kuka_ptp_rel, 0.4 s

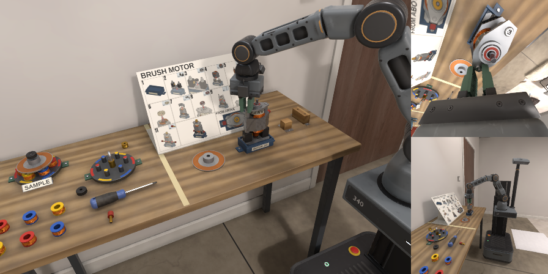R joints 55 27 86 0 68 -99, 347 -402 174, -1 1 -100, -70 71 1, 14. Torso joints 433. Base. Camera 777 345 634, -29 -78 -56, -92 39 -6

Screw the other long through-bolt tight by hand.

PTP_REL {A1 -0.07, A2 -0.12, A3 0.14, A4 -0.08, A5 -0.02, A6 -2.90}
GRIP(0.0)
